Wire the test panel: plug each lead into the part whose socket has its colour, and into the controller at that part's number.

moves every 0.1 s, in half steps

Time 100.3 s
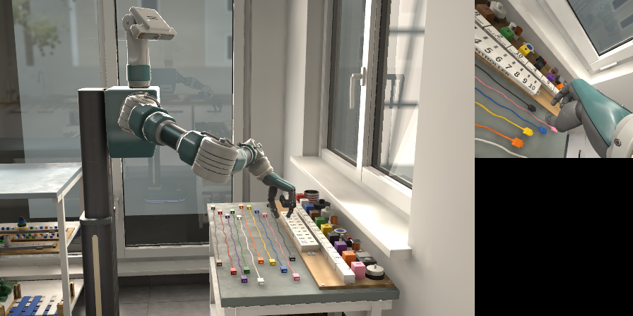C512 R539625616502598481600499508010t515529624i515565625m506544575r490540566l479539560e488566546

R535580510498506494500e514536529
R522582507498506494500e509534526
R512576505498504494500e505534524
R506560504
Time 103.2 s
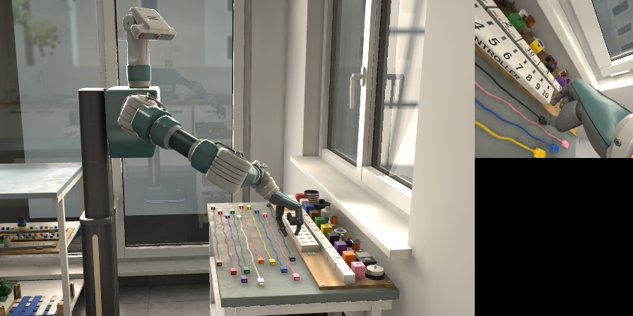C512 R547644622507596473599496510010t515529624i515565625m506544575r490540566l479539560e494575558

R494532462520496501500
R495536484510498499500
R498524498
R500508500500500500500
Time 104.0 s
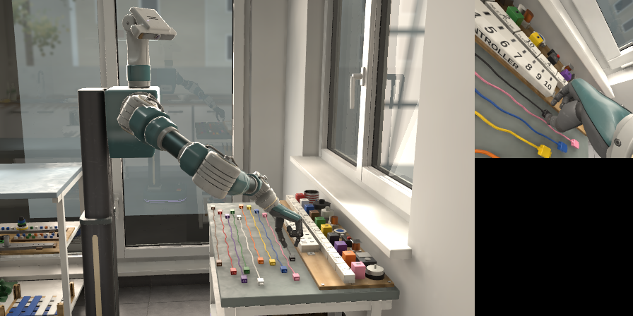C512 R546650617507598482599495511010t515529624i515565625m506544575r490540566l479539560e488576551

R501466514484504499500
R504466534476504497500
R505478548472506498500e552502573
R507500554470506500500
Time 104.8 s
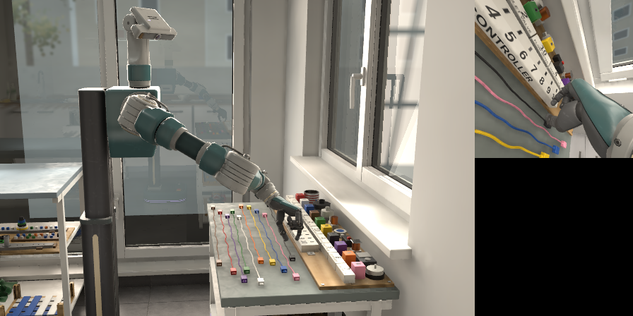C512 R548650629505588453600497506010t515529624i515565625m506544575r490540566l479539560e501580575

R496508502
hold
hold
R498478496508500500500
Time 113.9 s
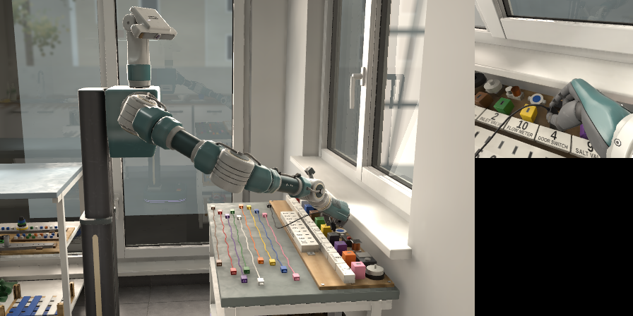C512 R585641640501582557600497503005t513531624i516558626m506545563r490543556l478542551e498576564

hold
hold
hold
R498498502t501511497i501491497
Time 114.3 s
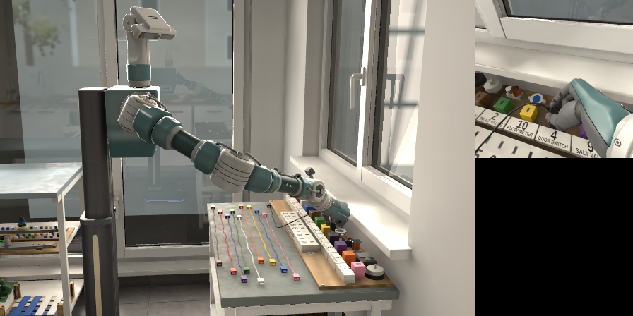C512 R585641640501582557600497503005t515531625i516558626m506545563r490543556l478542551e498576565

R498494500t501510497i501492497
R496474498t501509498r500500501
R490454495t501508498m500500501r500499501
R473442477494500498500i501493498m500499502r500499501l500499501
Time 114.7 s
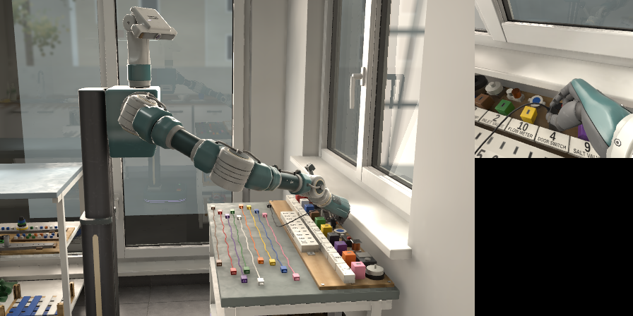C512 R584636639501582557600497503006t514531625i516559625m506545563r490543556l478542551e497575562

R456442460488500499500r500499501e477462443
R445454449480500497500t501509498i501492498
R443472449470498498500t501510498i501491497
R443486451466498498500t502511497i502489496m500501499r499501499
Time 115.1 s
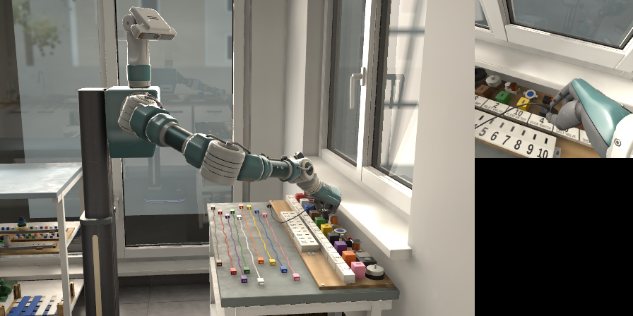C512 R574627629502590544600495504005t514532625i516559626m506544565r490542557l478541552e491567550

R447492455466498498500i502488496l501501499
R449498455464498498500t502513496i502488496
R450504457464498498500i502487496m500500499
R452508457464500498500
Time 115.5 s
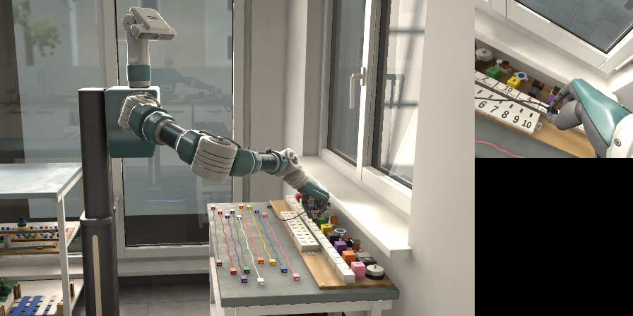C512 R564626618504598520600495506005t514532624i516559626m506545563r489543556l478542551e486564544

R452512459466500498500
R452522459466498498500e487492487
R454534460464498498500e492498492
R460550466464498496500t501511497i502489496r500500499e498512502
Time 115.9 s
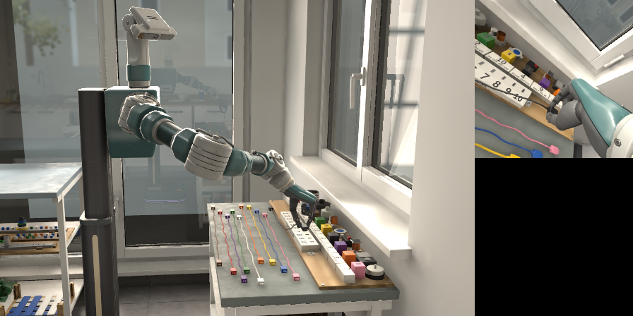C512 R554631607505600494600495508005t514532624i516559626m507545563r489543556l478542551e484563541

R465568474466498498500t501510498i502490497e505526512
R475580481476500499500t501506499i501494498m500500501r501500500e505536516
R485582489488500499500m500500502r500500502l500499501e505532516
R492570496t501507498m500499503r500499502l500499502e503528514
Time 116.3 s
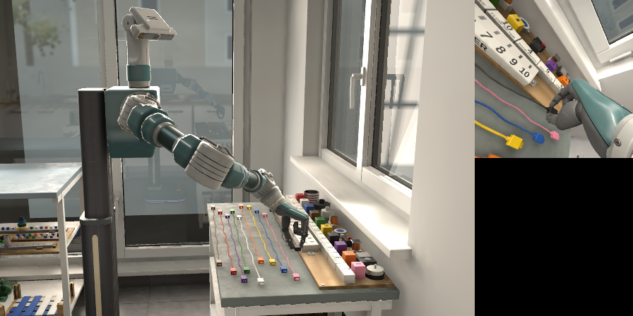C512 R549647602507597476599496510006t514531625i516559626m507545564r490543557l478542551e485569544

R496552500498500500500r500499502
R496536506
R496524508
R499520510500500498500
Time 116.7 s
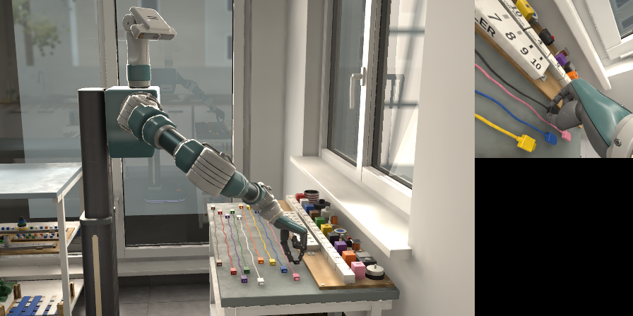C512 R548656602506597475599496510005t514531625i516559626m507544566r490542558l478541553e485573546

R499518510
R498510508
Rt500505499i500495499m500500501r500500501l501500501
Rt500502500i500498500m500500501r500500501l500500501
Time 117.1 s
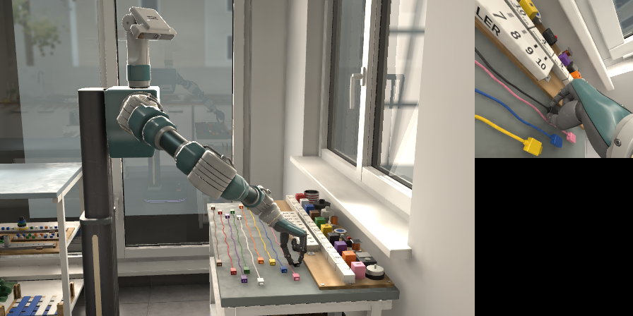C512 R548659603507597475599495510005t513531625i516559626m507544566r490542559l478541553e486575548

Rt501499500i500501500m500500499r500500499l500500499
Rt501499500m500500499r500500499l500500499
Rt501498500i500502500
Rt501497500i500502500
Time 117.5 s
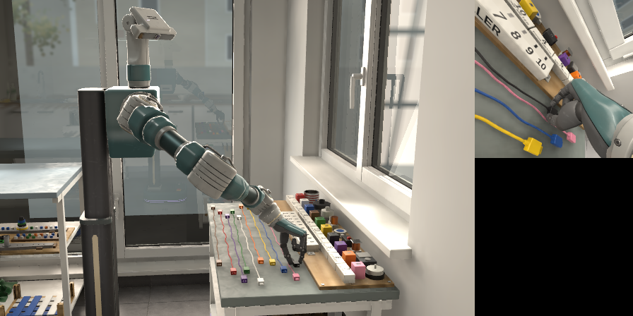C512 R548659603507597475599495510007t513530625i516561626m507544566r490542558l478541553e486575548

Rt501495500i500504500
Rt501494500
Rt501494500
hold
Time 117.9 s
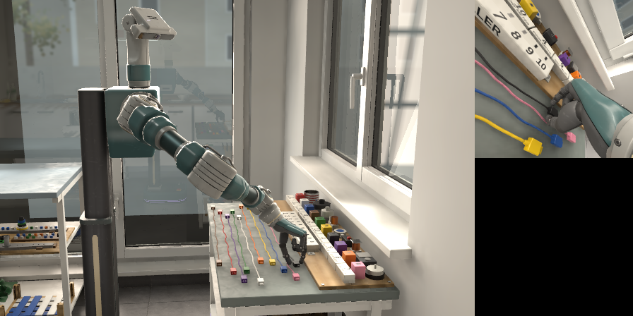C512 R548659603507597475599495510012t513527624i516564626m507544566r490542558l478541553e486575548

R496498500498500500500t502497500
R496488502492500500500
R498476504484500499500
R500470504478498497500t500503500i499501499m500500502r500500502l500500502
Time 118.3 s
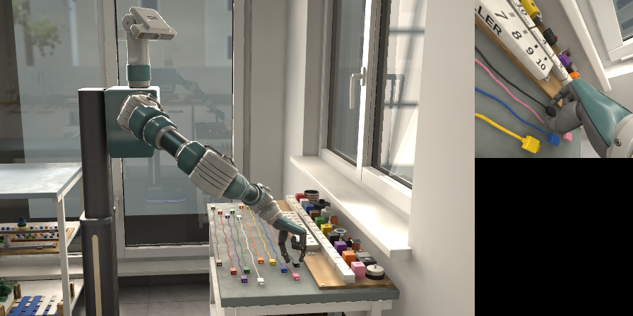C512 R548656603507595470599496510016t515523624i516565626m507544566r490542558l478541553e487575549

R500472502474498497500t500504500r500500504
R498472500476498497500t500504500m500498504l501498503
R498474500482500499500m500498504r500500503l501498503
R498482498490500501500m500499504l501499503
